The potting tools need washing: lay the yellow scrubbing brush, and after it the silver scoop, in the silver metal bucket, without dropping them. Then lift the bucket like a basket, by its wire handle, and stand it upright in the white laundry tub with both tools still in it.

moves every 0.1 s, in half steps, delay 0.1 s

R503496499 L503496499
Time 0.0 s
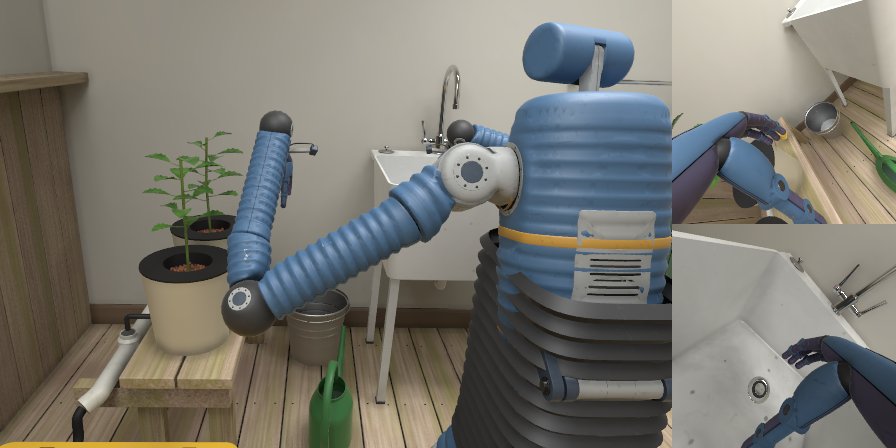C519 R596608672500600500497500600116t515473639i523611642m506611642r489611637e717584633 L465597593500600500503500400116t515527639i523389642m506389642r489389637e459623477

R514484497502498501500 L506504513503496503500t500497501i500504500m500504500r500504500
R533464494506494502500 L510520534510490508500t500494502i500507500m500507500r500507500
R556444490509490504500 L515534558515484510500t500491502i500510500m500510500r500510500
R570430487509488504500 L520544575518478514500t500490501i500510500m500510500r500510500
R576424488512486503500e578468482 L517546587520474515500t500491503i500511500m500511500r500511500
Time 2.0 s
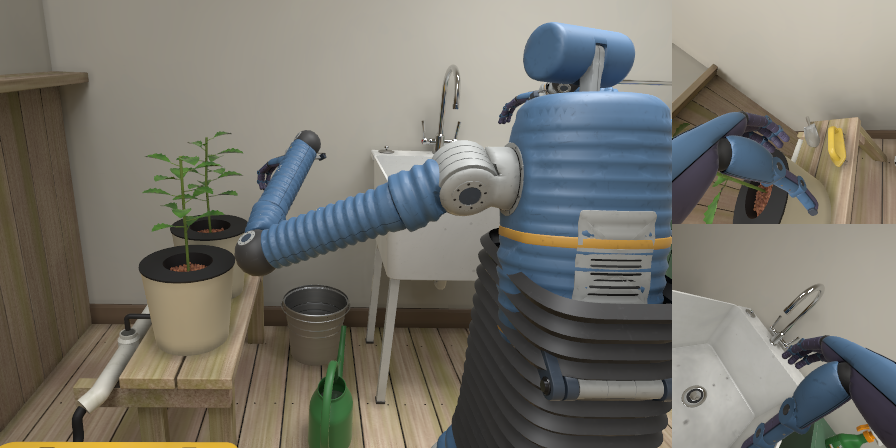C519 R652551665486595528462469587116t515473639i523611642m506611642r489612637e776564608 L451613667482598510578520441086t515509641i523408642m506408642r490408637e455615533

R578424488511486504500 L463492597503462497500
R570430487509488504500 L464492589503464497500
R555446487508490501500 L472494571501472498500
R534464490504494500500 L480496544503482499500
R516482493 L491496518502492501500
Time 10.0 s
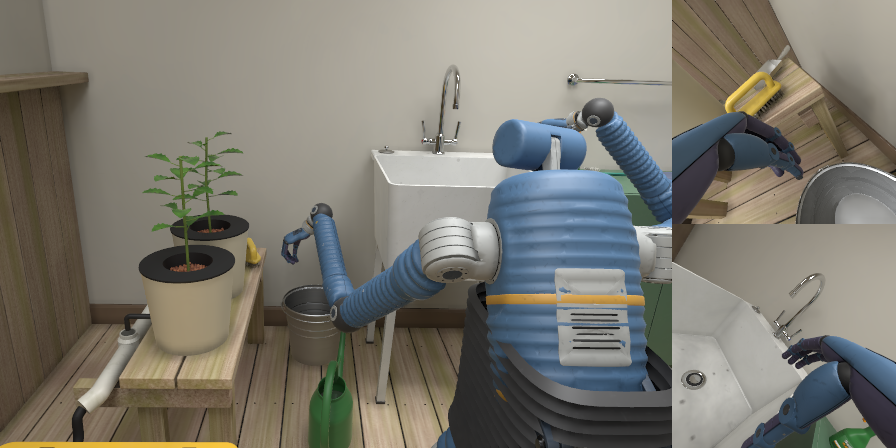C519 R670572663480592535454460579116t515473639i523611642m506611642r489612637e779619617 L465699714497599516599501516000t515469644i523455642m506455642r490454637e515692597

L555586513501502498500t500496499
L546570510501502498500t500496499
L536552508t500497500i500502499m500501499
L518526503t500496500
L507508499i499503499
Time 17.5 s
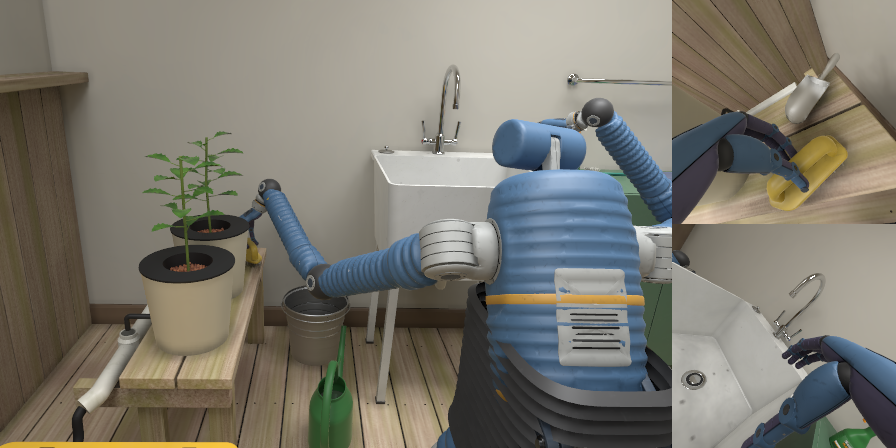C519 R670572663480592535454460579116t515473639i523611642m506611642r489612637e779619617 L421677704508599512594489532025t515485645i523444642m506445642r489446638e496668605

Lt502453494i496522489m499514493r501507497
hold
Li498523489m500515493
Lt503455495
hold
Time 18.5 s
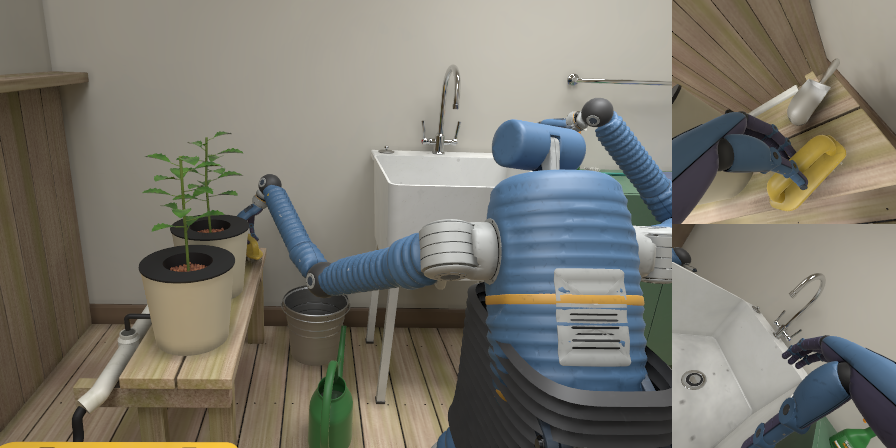C519 R670572663480592535454460579116t515473639i523611642m506611642r489612637e779619617 L422671705508599513594488532023t515483644i522444642m506445643r490446638e496666606

L587490531504508510500e535532505
L598500535504508510500
L597518533503508508500
L592538528501508507500
L581560519500508504500
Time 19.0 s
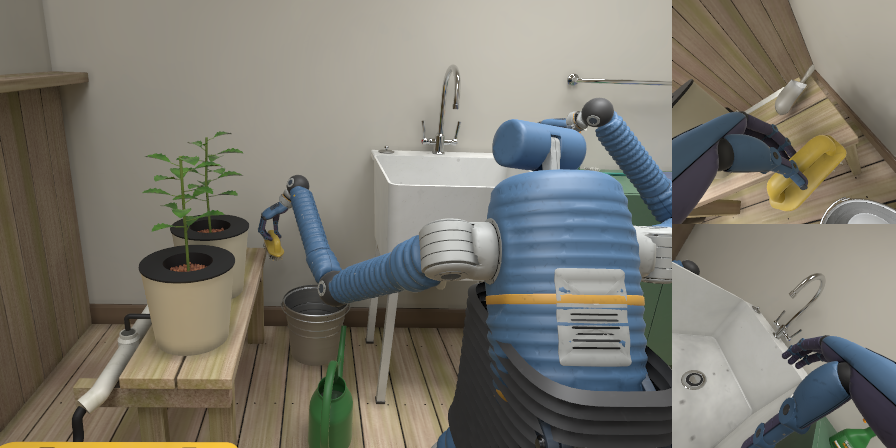C519 R670572663480592535454460579116t515473639i523611642m506611642r489612637e778619617 L445672713500599516597496525023t515483644i522444642m506445643r490446638e505674607

L570574513499506502500
L563582510497504501500
L559584509497504501500e535540484
L558586506496504500500e533536483
L558586506496504500500e536534486
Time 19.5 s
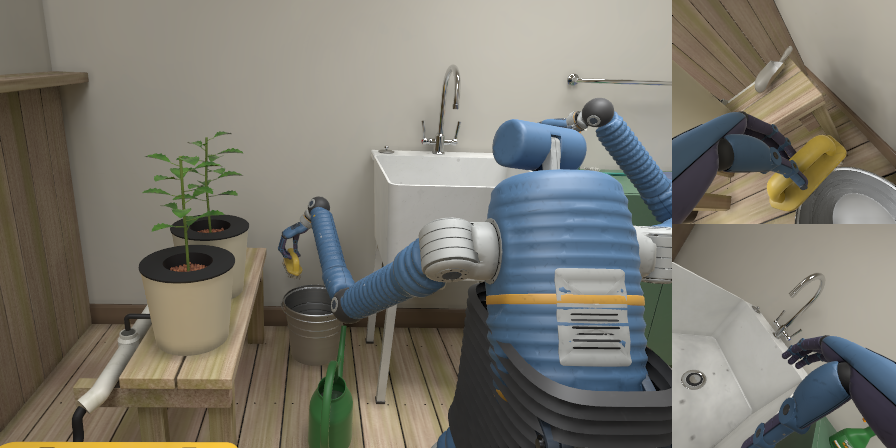C519 R670572663480592535454460579116t515473639i523611642m506611642r489612637e779619617 L463695717499599515598498520023t515483644i522444642m506445643r490446638e516687603

L557584508496504500500e537532489
L553584506e534530490
L545566505498502499500e531522493
L533546503498502499500
L517520500
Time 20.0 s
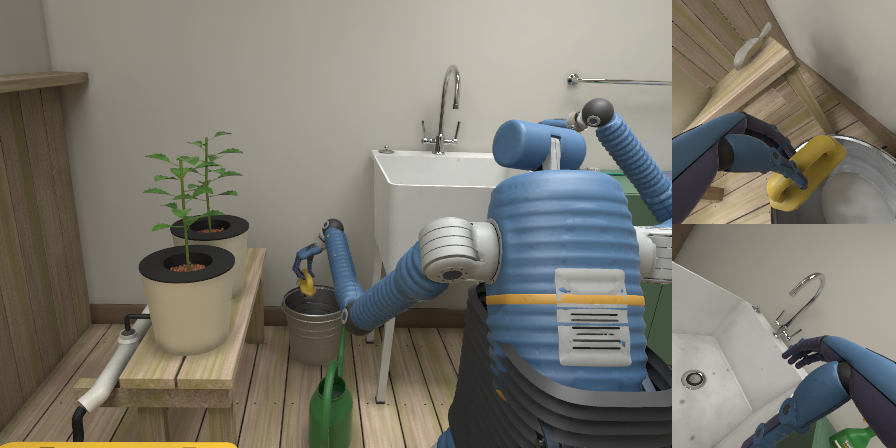C519 R670572663480592535454460579116t515473639i523611642m506611642r489612637e778619617 L477716719499599511598499518023t515483644i522444642m506445643r490446638e525696599

L504504500
L498496499t502455496i498522490m499516492
hold
hold
Lt502454494i495520490r500507497
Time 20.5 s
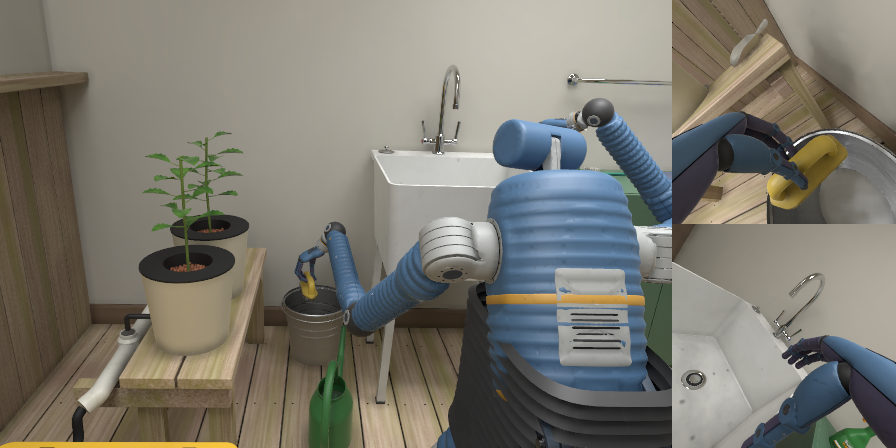C519 R671572663480592535454460579116t515473639i523611642m506611642r489612637e779619617 L479719719499599511599499517023t515483646i525445642m506445642r490446638e526697599

L498494499
L496494499
hold
hold
hold
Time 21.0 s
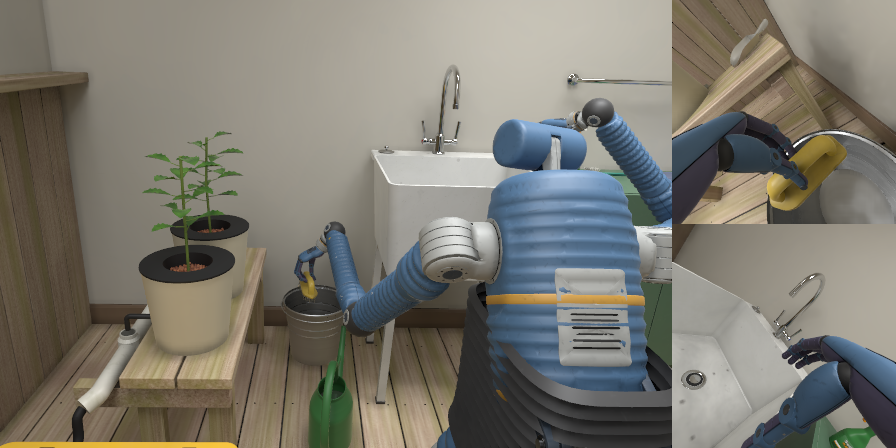C519 R671572663480592535454460579116t515473639i523611642m506611642r489612637e779619617 L478719719499599511599499517023t515482645i523444642m505445643r490446638e526697599

L501522498499500502500
L501550498
L501578498
L501588498500498500500
L503596497499498502500
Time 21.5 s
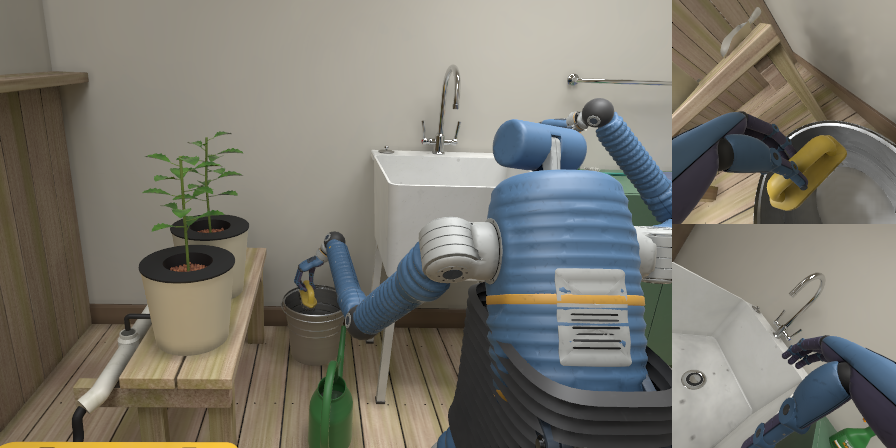C519 R671572663480592535454460579116t515473639i523611642m506611642r489612637e779619617 L478732719498599510598500517023t515483645i523444642m505445643r490446638e527698597

L503596497
L501596496
L501594498499498502500
L501594498e506492513
L501592496
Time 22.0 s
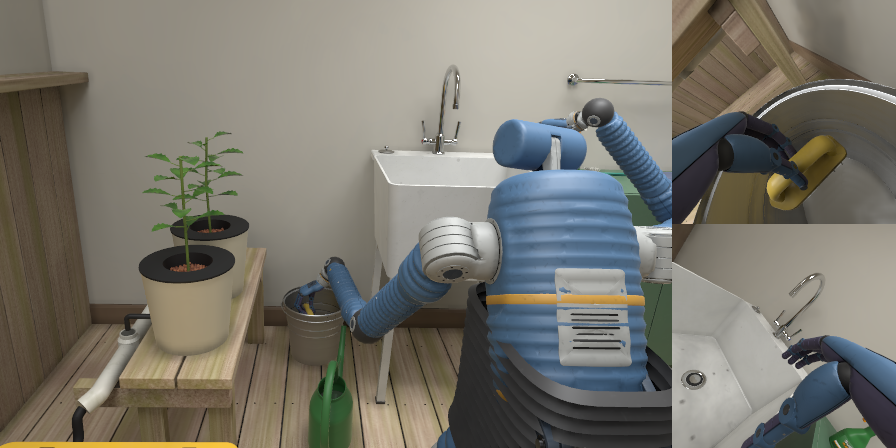C519 R671572663480592535454460579116t515473639i523611642m506611642r489612637e779619617 L479759718497600509598502519023t515483645i523444642m505445643r490446638e531701596

L500582496500498500500
L501566498
L503546499
L501534496
L501528498499500502500
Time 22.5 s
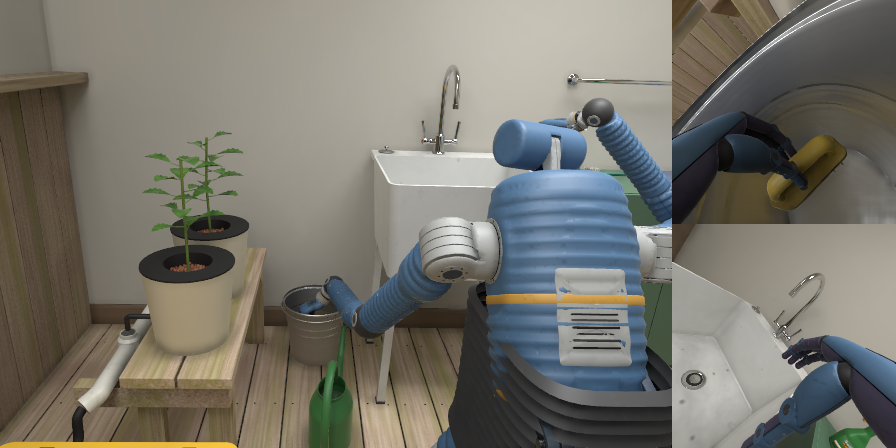C519 R671572663480592535454460579116t515473639i523611642m506611642r489612637e779619617 L479779718497600508598502520023t515483645i523444642m505445643r490446638e533699600

L500526500
L500526500500500500500
L501524498
L501512498
hold
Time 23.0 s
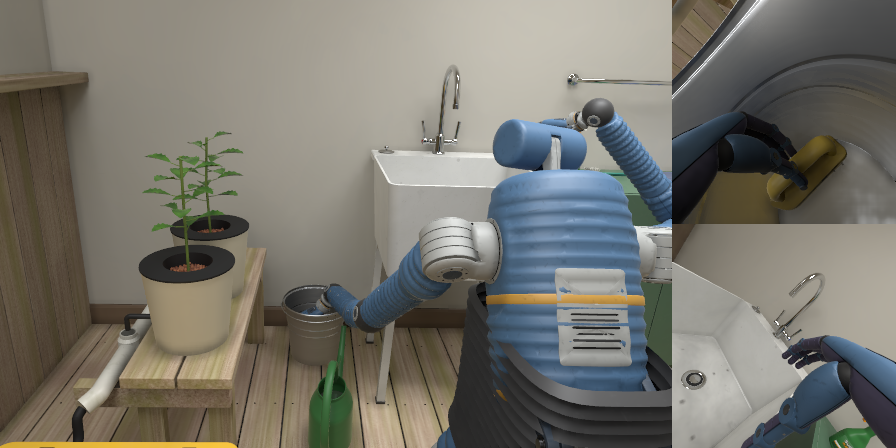C519 R671572663480592535454460579116t515473639i523611642m506611642r489612637e779619617 L479787718496600508598502520023t515483645i523444642m505445643r490446638e534695603

hold
L501496498
hold
hold
hold
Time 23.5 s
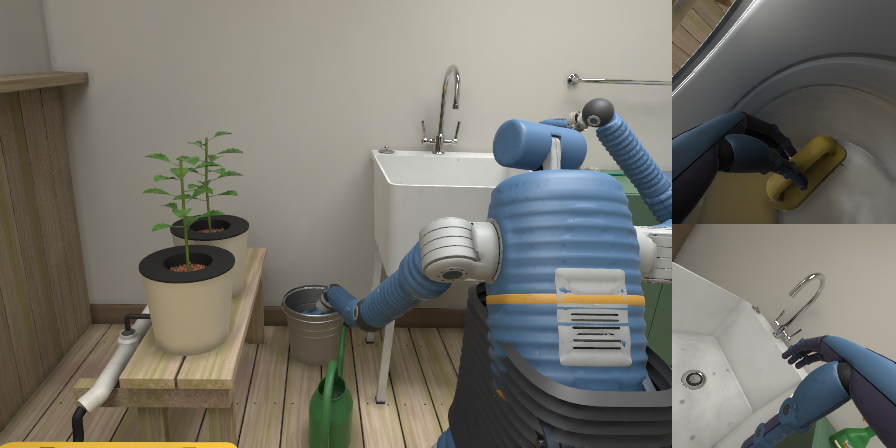C519 R671572663480592535454460579116t515473639i523611642m506611642r489612637e779619617 L479787718496600508598502520023t515483645i523444642m505445643r490446638e534695604

L503496499
hold
R499496497
hold
hold
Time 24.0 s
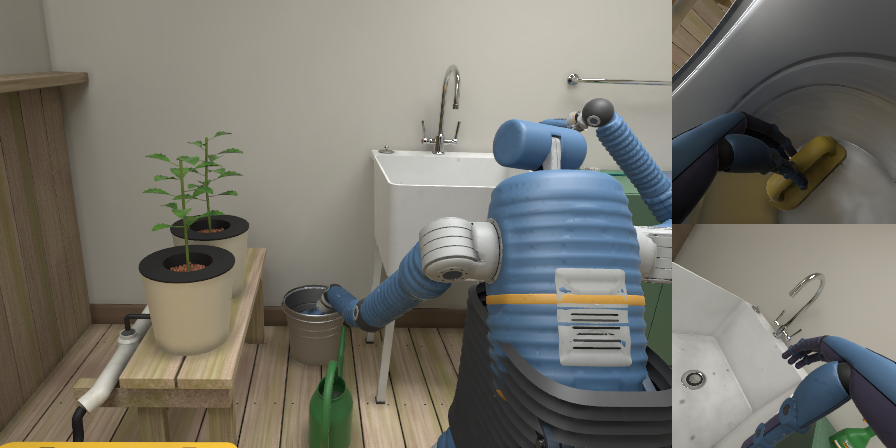C519 R671572663480592535454460579116t515473639i523611642m506611642r489612637e779619617 L479787718496600508598502520023t515483645i523444642m505445643r490446638e534695604

L501500498t501477500i498511496m500508496r500504499
L501502498t499500500i500501500m500501500r500501500
Lt500501500i500499500m500499500r500499500
hold
Lt500499501i500499500m500499500r500498500
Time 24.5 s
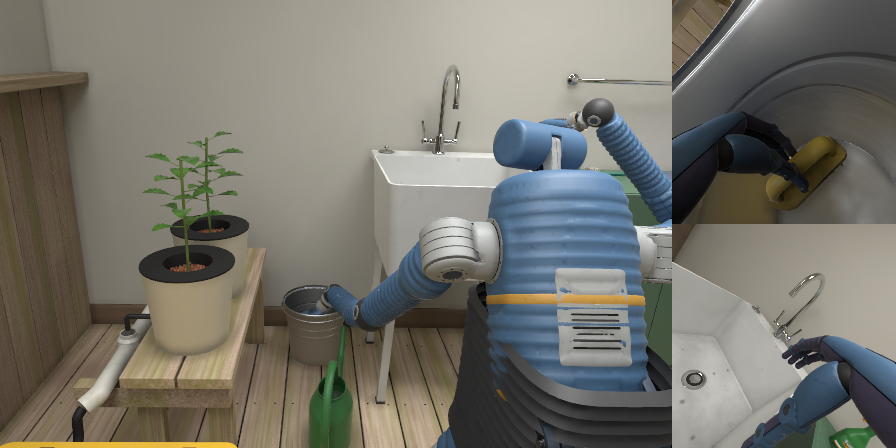C519 R671572663480592535454460579116t515473639i523611642m506611642r489612637e779619617 L479787718496600508598502520028t514486645i523443642m505444643r490445638e534695604

L501500498t500499500i500499500m500499500
Lt500504500i500495500m500495500r500495500
L501496498t500509499i500487499m500488499r500493499
L501478498t501513498i500483499m500484499r500486499
L501454498t501512498i500486500m500485500r500487499
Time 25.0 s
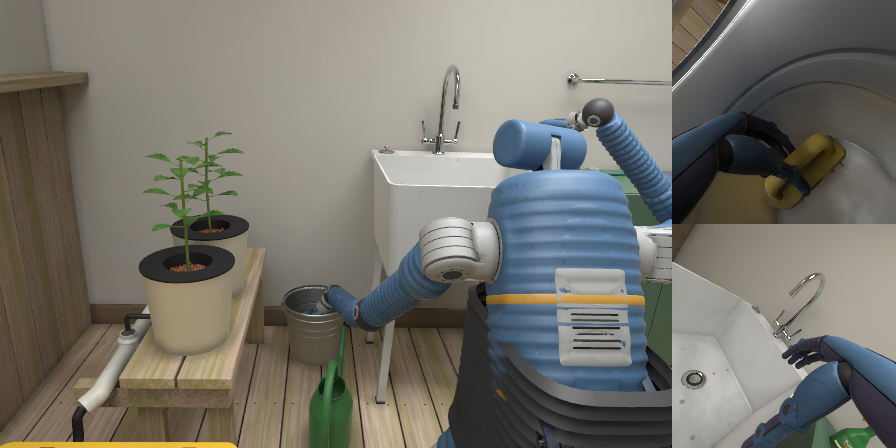C519 R671572663480592535454460579116t515473639i523611642m506611642r489612637e779619617 L479788718496600508598502520043t514492644i523432642m505434642r490437638e534695604

L503438499t500510498i500489500m500487500r500482500
L506432500t500509498i500491500m501489500r500485500
L510416502t500507498i500492500m501491499r500488500
L512398503t500504499m500495500
L512390503t500501500
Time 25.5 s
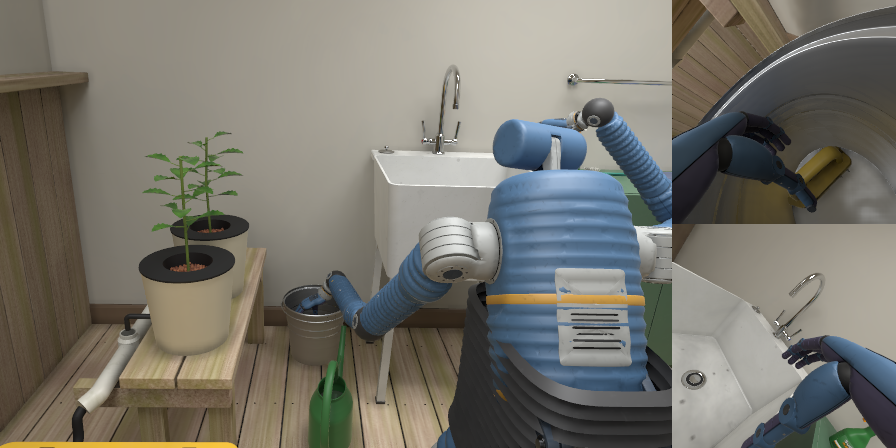C519 R671572663480592535454460579116t515473639i523611642m506611642r489612637e779619617 L481769718496600508598502520077t515507641i523415642m506415642r489414637e533700598

L514388503t500499500
L512388503t500498500e491492505
L508390501t500497501e488488508
L494390498501498503500t500498501e486488507
L480392492504496506500e483488506
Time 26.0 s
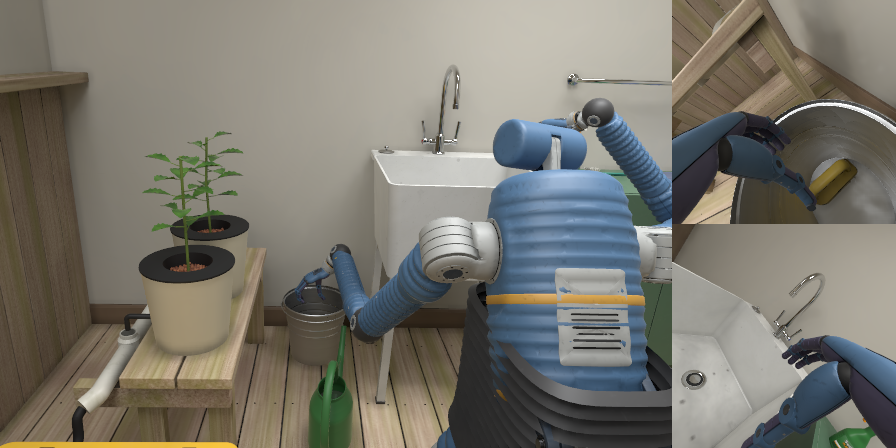C519 R671572663480592535454460579116t515473639i523611642m506611642r489612637e779619617 L483740719496600509598503520076t515505642i523414642m506414642r489413637e532700597

L458400485507494509500t500499500e472490500
L444408479509492510500
L434416476510492513500
L430418476510490513500
L428420475510490513500
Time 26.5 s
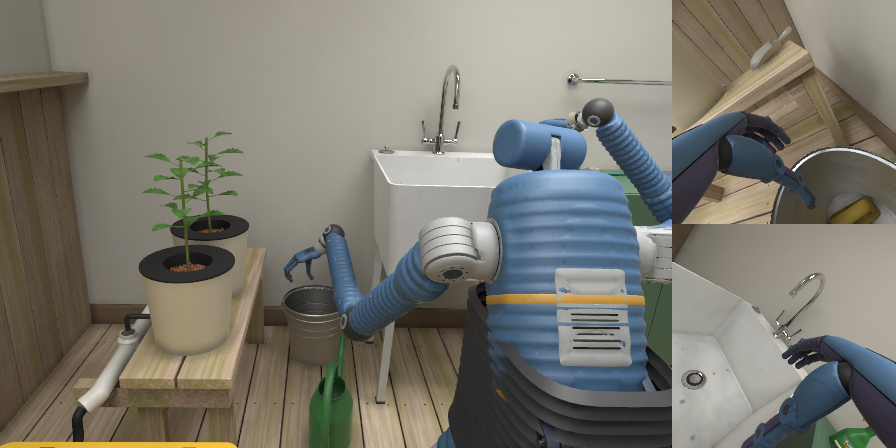C519 R671572663480592535454460579116t515473639i523611642m506611642r489612637e779619617 L469714715485598516596510527075t515503642i523414642m506414642r489413637e524699595

L426422475511490515500
L429422473511490515500e457486489
L428422475512490513500e456482491
L425424476512490513500
L422426479512490513500
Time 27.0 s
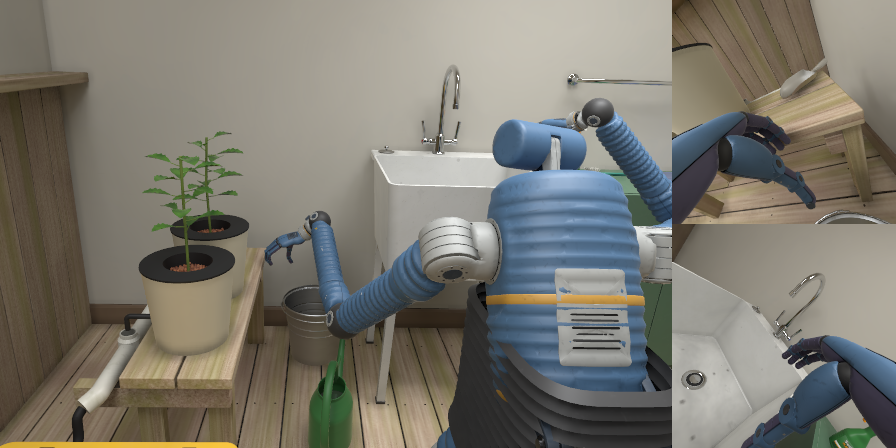C519 R670572663480592535454460579116t515473639i523611642m506611642r489612637e778619617 L449694709471593524591519537075t515503642i523414642m506414642r489413637e512695592

L417434482515490510500
L411440486516488509500
L405446490519488507500e464468505
L403452493521488506500e465466507
L400458496522486505500e471464512
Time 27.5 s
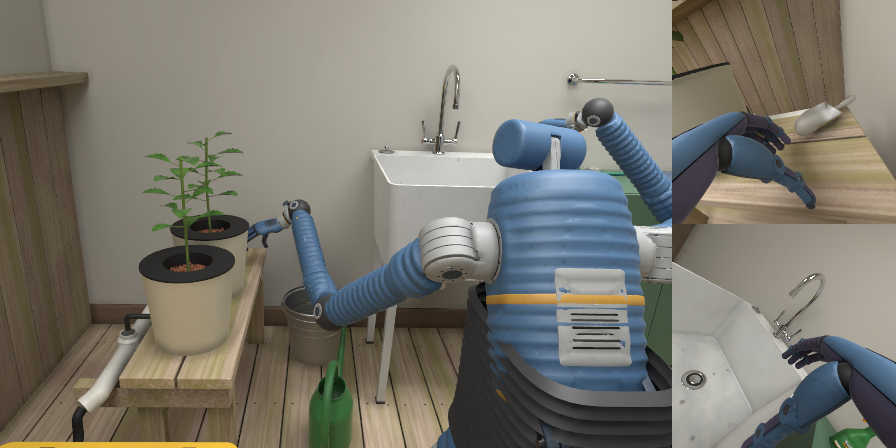C519 R670572663480592535454460579116t515473639i523611642m506611642r489612637e779619617 L424678705461586533585519550075t515503642i523414642m506414642r489413637e502688592

L399466500523486503500e475460520
L397470504523486503500e475456520
L399472505523486503500e474454522
L415474502519488501500
L437480501514492502500
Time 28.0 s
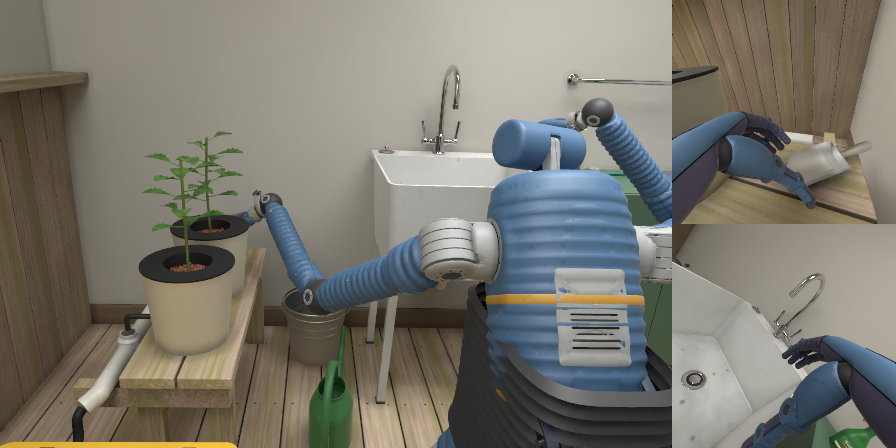C519 R670572663480592535454460579116t515473639i523611642m506611642r489612637e779619617 L396670707454577544577509563075t515503642i523414642m506414642r489413637e494677596

L465486501510496502500
L487490499
hold
hold
hold
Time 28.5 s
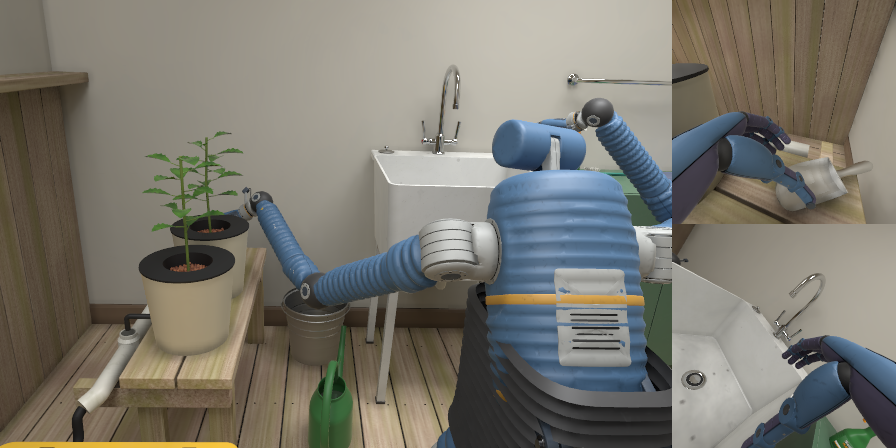C519 R670572663480592535454460579116t515473639i523611642m506611642r489612637e779619617 L389668708453574547575506565075t515503642i523414642m506414642r489413637e492672598

hold
hold
L503494499
hold
L503494499
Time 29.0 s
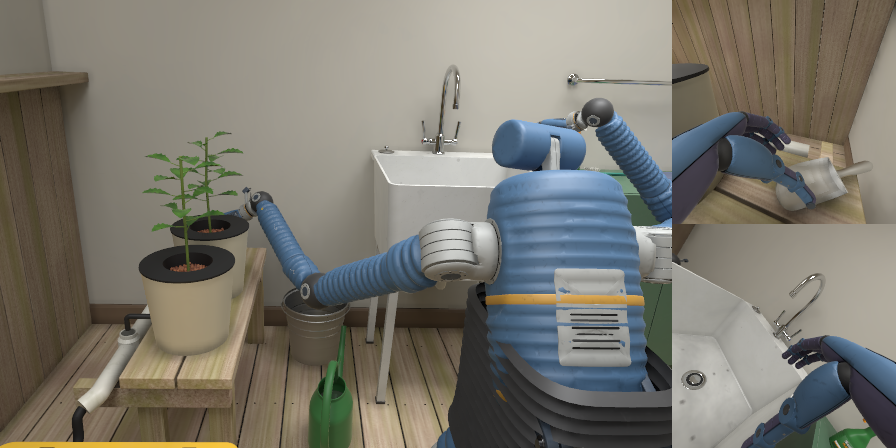C519 R670572663480592535454460579116t515473639i523611642m506611642r489612637e779619617 L389668708453574547575506565075t515503642i523414642m506414642r489413637e492672598

hold
hold
L478510506501498498500t500498500i500503500m500503500r500503500
L455528516503498497500t500496501i500505500m500505500r500505500
L442538522506498496500t500495501i500505500m500505500r500505500
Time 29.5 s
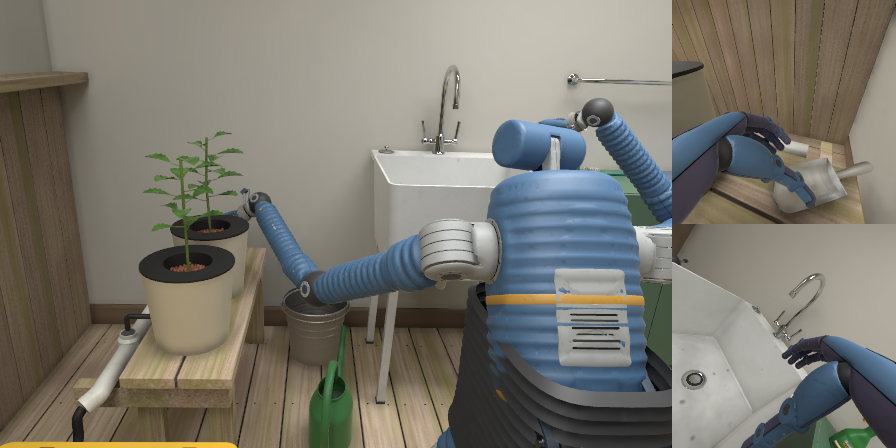C519 R670572663480592535454460579116t515473639i523611642m506611642r489612637e779619617 L386670709453575547575505566072t515502642i523415642m506415642r490415637e491671599

L442542522507496494500t500495501i500505500m500505500r500505500
L457536517t500496500i500505500m500505500r500505500
L474530511t500496500i500505500m500505500r500505500
L484530507t499495501i500505500m500505500r500505500
L489530506503500499500t499495501i500505500m500505500r500505500
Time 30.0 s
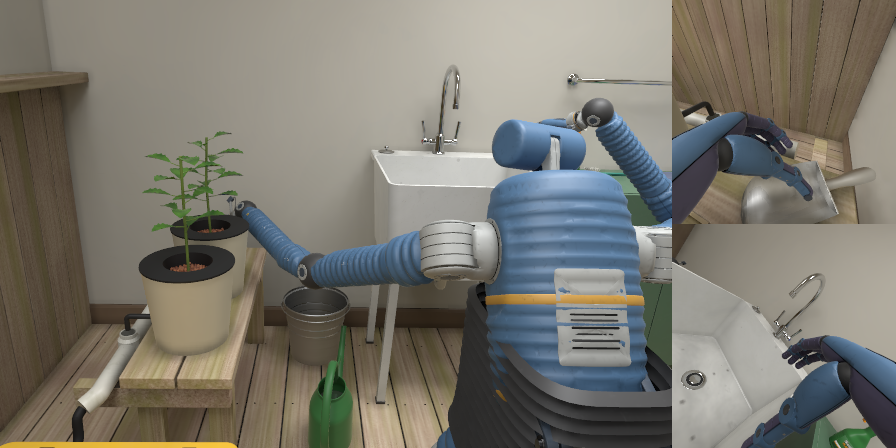C519 R670572663480592535454460579116t515473639i523611642m506611642r489612637e779619617 L374682714455575549574501568056t515495644i523424642m506424642r490423637e489659605

L493530506t500495501i500505500m500505500r500505500
L496528505500500500500t500496500i500505500m500505500r500505500
L499514502t500497500i500505500m500505500r500505500
L501500498t500497500i500505500m500505500r500505500
Lt500496500i500505500m500505500r500505500
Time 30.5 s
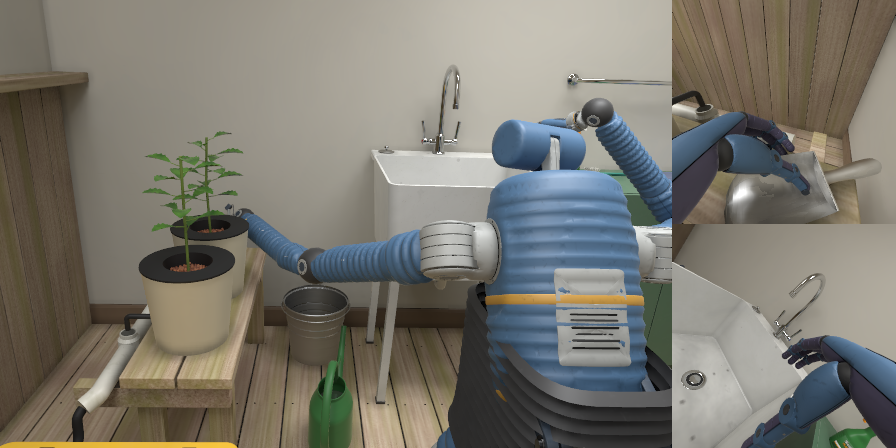C519 R670572663480592535454460579116t515473639i523611642m506611642r489612637e779619617 L372689716455574549574500568042t515488644i523432642m506432642r490431637e489655607

Lt500496500i500505500m500505500r500505500
Lt500495500i500505500m500505500r500505500
Lt500495500i500505500m500505500r500505500
Lt500495500i500505500m500505500r500505500
Lt500495500i500505500m500505500r500505500
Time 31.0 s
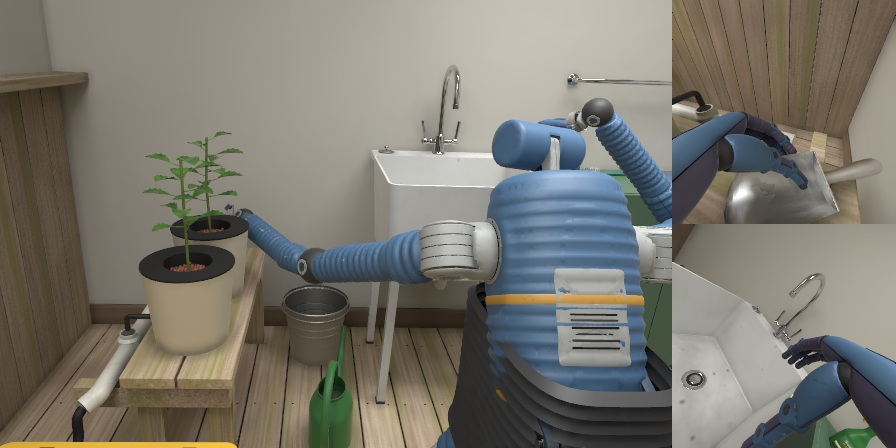C519 R670572663480592535454460579116t515473639i523611642m506611642r489612637e779619617 L372690716455574549574500568026t515481644i523440642m506440642r490439637e489655607

Lt500495500i500505500m500505500r500505500
Lt500495500i500505500m500505500r500505500
Lt500495500i500505500m500505500r500505500
Lt500495500i500505500m501505500r500505500
Lt500495500i500505500m501505500r500505500
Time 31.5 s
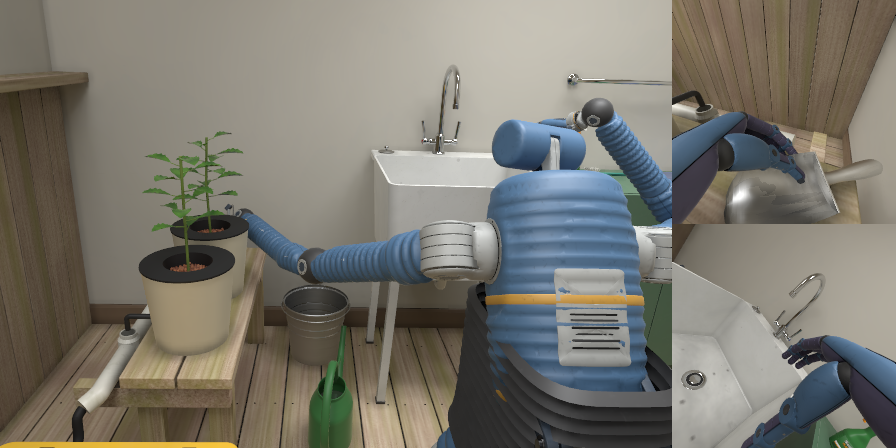C519 R670572663480592535454460579116t515473639i523611642m506611642r489612637e779619617 L372689716455574549574500568011t515474644i523448642m506448642r490447637e489655607

Lt500496500i500505500m500506500r500505500
Lt500496500i500503500r500505500
Lt500496500i499503499m500501499r500505500
Lt501478498i497511494m500504496r500504500
Lt503461493i495519489m499509494
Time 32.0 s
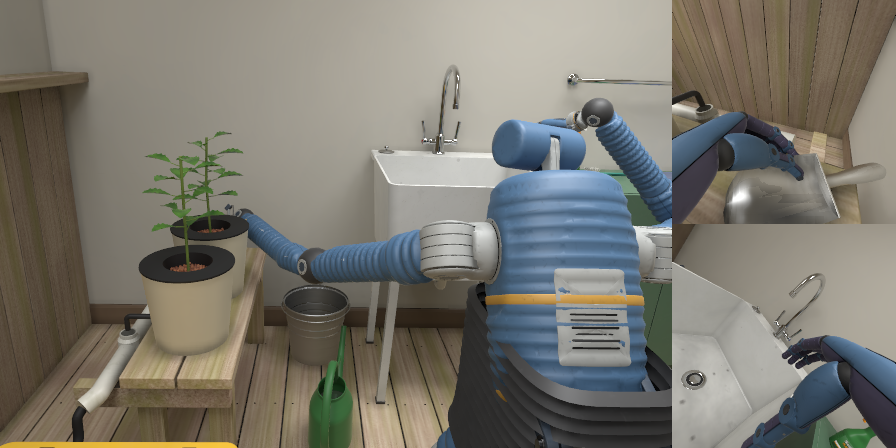C519 R670572663480592535454460579116t515473639i523611642m506611642r489612637e779619617 L372690716455574549574500568003t515470645i523452643m506453642r490455638e489655607

Lt504454489i495522487m499511493r501506497
Lt504457489m499512493r501508496
Lt505458489i499525486m500513493
hold
Lt503458490r500506497
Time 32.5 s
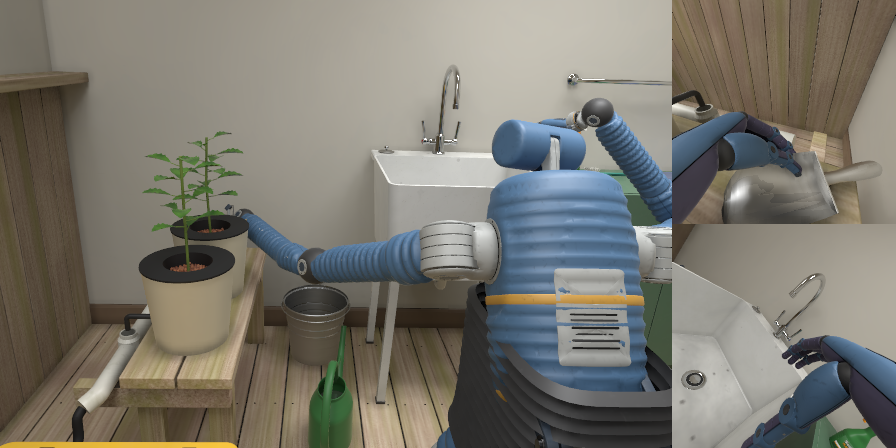C519 R670572663480592535454460579116t515473639i523611642m506611642r489612637e779619617 L372690716455574549574500568000t516465644i522451642m506453642r490457637e489655607

L503476497
L507456499
L522452500499508497500
L540462501498516495500
L563476504494526493500
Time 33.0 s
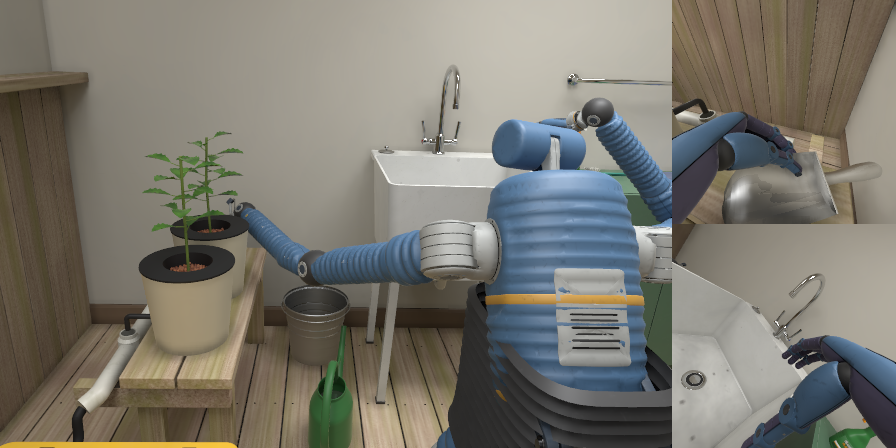C519 R670572663480592535454460579116t515473639i523611642m506611642r489612637e779619617 L375683716458575550576499565000t516465644i523451642m506453642r489457637e489657606

L583480508491536490500
L594484508490540487500e519556475
L598482509490542487500e515544478
L598486509490542487500e517536483
L599490512488542487500e517530490
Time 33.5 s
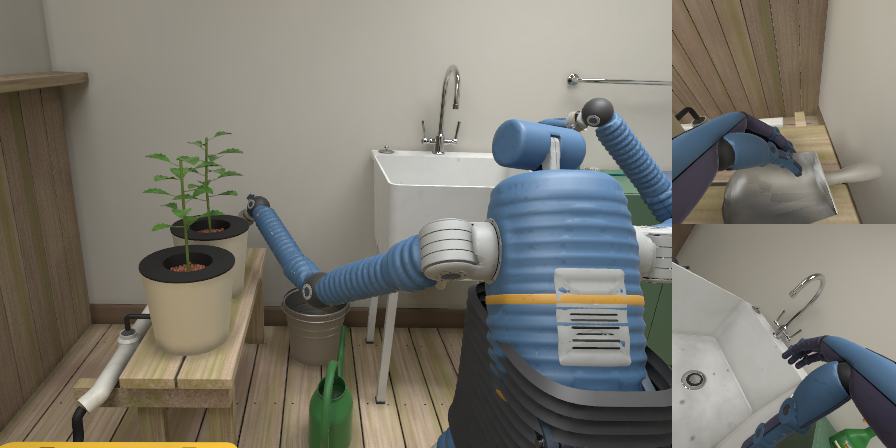C519 R670572663480592535454460579116t515473639i523611642m506611642r489612637e779619617 L400679719484583554593496536000t516465644i523451643m506453642r489457637e493672599

L598498514485544490500
L598506514483546493500
L598514514483548495500
L597520515480550496500t501459490r501506497
L595532517478550502500
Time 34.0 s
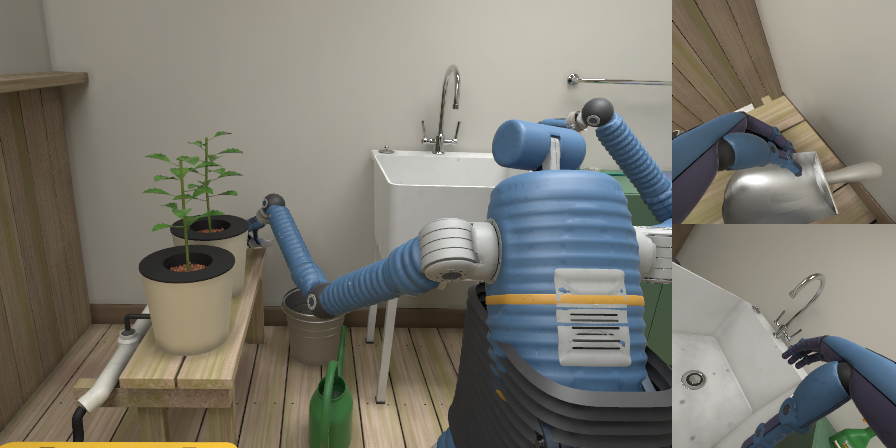C519 R670572663480592535454460579116t515473639i523611642m506611642r489612637e778619617 L427683721509591541600492495000t516465644i523451643m506453642r489457637e497680596

L592540518476550506500
L590546517475550507500
L587550515477550510500
L585556515476548512500
L583558514474548511500
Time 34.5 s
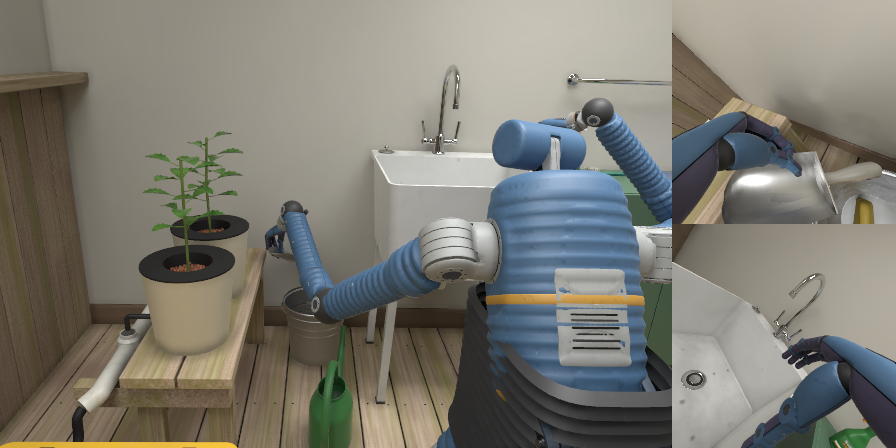C519 R670572663480592535454460579116t515473639i523611642m506611642r489612637e778619617 L452697725515598513588493453000t515465644i523451643m506453642r490457637e500684595

L584558517474550511500
L585560515476550512500
L585560515477548514500e519500512
L583558514478546513500e519498516
L569546511481540510500
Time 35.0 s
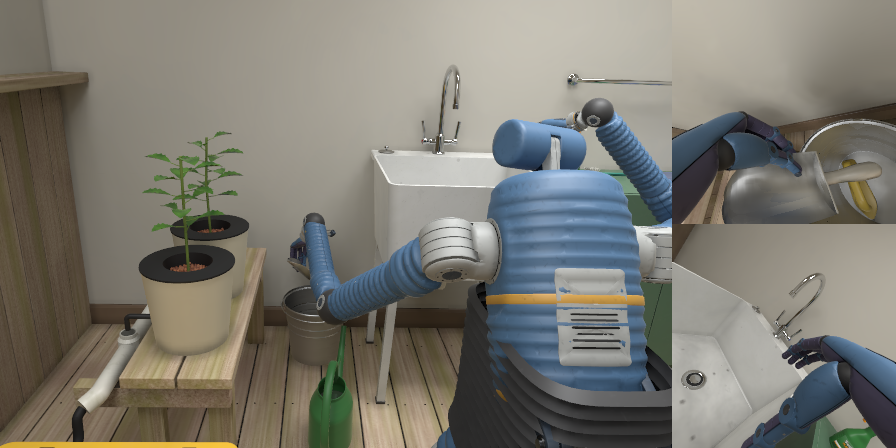C519 R670572663480592535454460579116t515473639i523611642m506611642r489612637e779619617 L474714727501599485559487421000t515465644i523451643m506453642r490458637e505685597

L553538506484530507500
L528518505491516505500
L512500503497506501500
hold
hold
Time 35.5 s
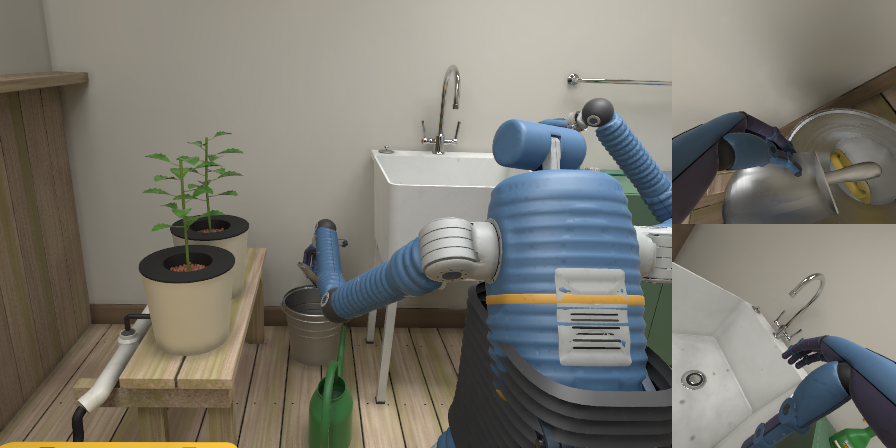C519 R670572663480592535454460579116t515473639i523611642m506611642r489612637e779619617 L483721728492597476544481412000t515465644i523451643m506453642r490458637e508685599

hold
hold
hold
L498496499
hold
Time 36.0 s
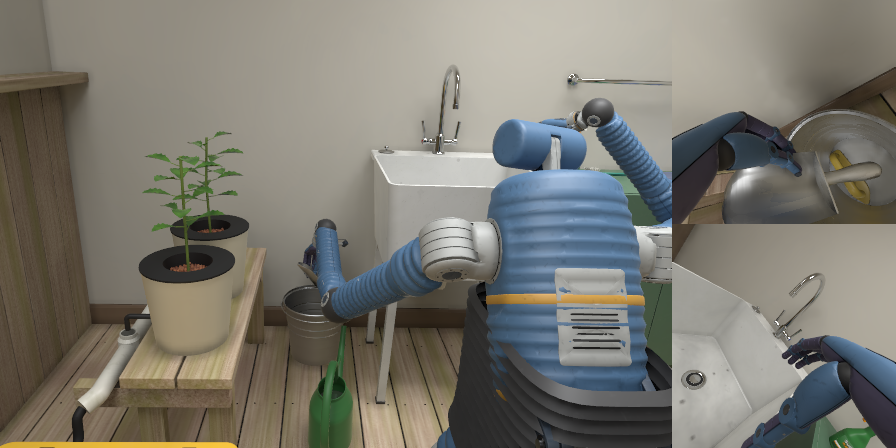C519 R670572663480592535454460579116t515473639i523611642m506611642r489612637e779619617 L483722729493597476544481412000t515465644i523451643m506453642r490458637e508685599

hold
hold
L501522498503502499500
L501554498506506496500
L501584496509508495500
